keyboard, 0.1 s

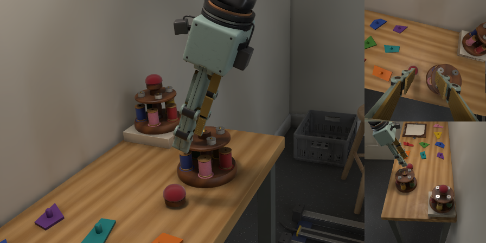R -15 343 748, -33 93 16, 40 -2 92, 65. Camera 487, -4 39 92, 100 9 0

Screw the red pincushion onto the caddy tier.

> a7 f5 s6 k1 q2 l3
